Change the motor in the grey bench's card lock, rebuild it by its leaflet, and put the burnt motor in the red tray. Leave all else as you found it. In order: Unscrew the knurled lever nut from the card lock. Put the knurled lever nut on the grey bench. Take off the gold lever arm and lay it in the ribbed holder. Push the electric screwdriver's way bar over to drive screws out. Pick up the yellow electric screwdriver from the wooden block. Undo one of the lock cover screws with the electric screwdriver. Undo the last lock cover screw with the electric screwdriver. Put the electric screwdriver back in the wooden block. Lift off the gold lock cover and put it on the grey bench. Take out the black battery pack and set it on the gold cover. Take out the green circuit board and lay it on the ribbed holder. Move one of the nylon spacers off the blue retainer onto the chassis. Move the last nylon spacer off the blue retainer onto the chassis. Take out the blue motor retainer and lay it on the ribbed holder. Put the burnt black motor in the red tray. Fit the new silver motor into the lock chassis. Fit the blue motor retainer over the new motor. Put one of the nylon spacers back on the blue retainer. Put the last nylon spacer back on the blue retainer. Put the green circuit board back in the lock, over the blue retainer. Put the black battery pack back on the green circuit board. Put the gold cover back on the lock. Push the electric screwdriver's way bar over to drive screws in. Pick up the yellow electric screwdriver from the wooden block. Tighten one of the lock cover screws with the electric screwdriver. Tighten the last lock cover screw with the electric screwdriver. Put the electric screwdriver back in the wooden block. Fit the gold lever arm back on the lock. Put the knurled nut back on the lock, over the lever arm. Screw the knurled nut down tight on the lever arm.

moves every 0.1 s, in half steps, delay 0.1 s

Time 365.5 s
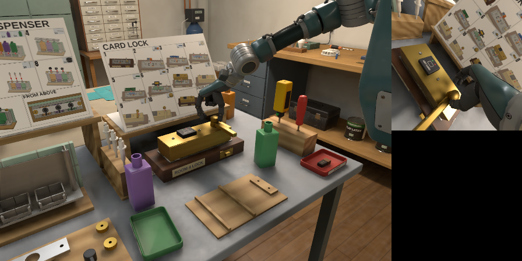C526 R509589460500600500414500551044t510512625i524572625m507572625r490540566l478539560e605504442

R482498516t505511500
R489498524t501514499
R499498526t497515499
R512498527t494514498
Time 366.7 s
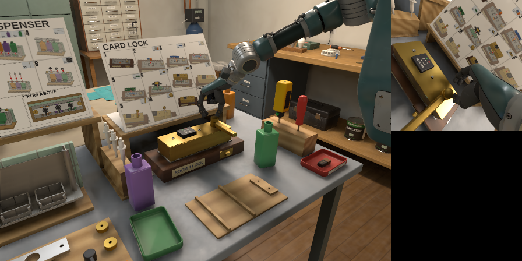C526 R512588464500600500414500552030t507527623i524572625m507572625r490540566l478539560e608503442

R497498490t508493501
Rt506498501
Rt504504500
Rt501507499
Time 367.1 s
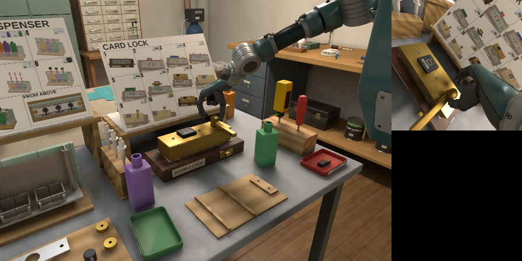C526 R511588461500600500414500551043t514514625i524572625m507572625r490540566l478539560e607503442

Rt500507499
R500500498t500507499
R500500500t500507499
Rt500508499
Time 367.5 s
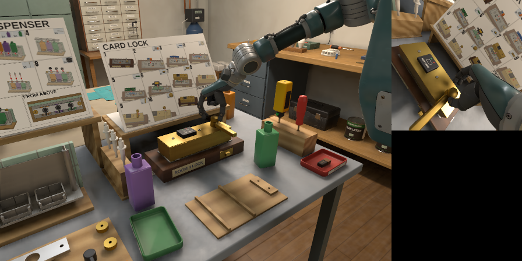C526 R512589461500600500414500552040t515517624i524572625m507572625r490540566l478539560e608503442

hold
Rt499509499
hold
R494498497t499510499
R487498490
R478498489500500500500t499511499
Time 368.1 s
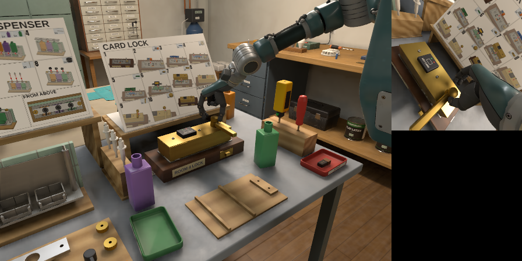C526 R511589461500600500414500552039t515518624i524572625m507572625r490540566l478539560e607504442

R473498493
R472498502t503514499
R473498512t503517498
R481498521t501520497
